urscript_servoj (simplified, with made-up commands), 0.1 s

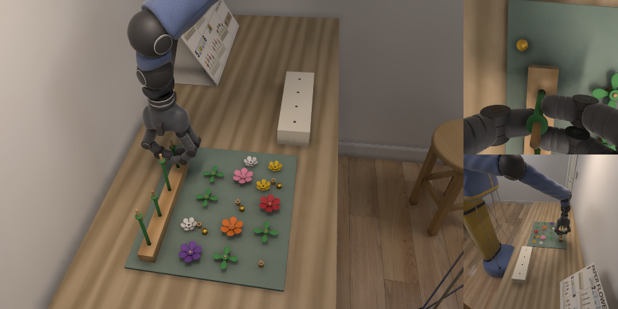R joints 89 9 -124 69 -56 10 -39, 883 -21 80, 0 1 -100, -98 -22 0, 0, tips 0 -13 159, 15 9 160, -15 6 159. Torso joints 909. Base. Camera 427 575 817, 31 -63 -71, -92 -38 -6
servoj([1.5505, 0.1649, -2.1694, 1.2051, -0.9854, 0.1806, -0.6868])
rq_move(255)
set_thumb([0.000, -0.013, 0.159])
set_index([0.015, 0.009, 0.160])
set_middle([-0.015, 0.006, 0.159])
set_torso([0.909])
set_base([0.000, 0.000, 0.0000])

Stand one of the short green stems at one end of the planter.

servoj([1.5613, 0.1709, -2.1644, 1.2186, -0.9929, 0.1815, -0.6831])
rq_move(254)
set_thumb([0.000, -0.011, 0.157])
set_index([0.015, 0.006, 0.159])
